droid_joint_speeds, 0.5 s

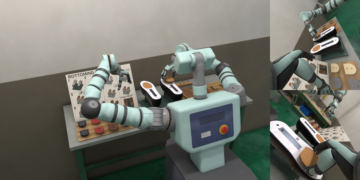R joints 96 51 -45 92 -103 98 124, 538 -49 172, 0 -1 -100, 0 100 -1, 49, tips 13 8 104, 18 70 106, 3 69 105. L joints 67 110 -18 115 -74 87 138, 435 287 249, 0 0 -100, -58 82 0, 81, tips 13 10 103, 18 -89 104, 3 -90 105. Torso joints 119. Base. Camera -710 601 913, 82 -27 -51, -33 -94 -4

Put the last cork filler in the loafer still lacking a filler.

[0.00, -0.05, -0.02, -0.03, -0.02, -0.03, 0.02, 0.57, 0.000, 0.000, 0.000, 0.000, 0.000, 0.000, 0.000, 0.000, 0.000, 0.00, 0.00, 0.00, 0.00, 0.00, 0.00, 0.00, 0.00, 0.000, 0.000, 0.000, 0.000, 0.000, 0.000, 0.000, 0.000, 0.000, 0.000, 0.000, 0.000, 0.000]
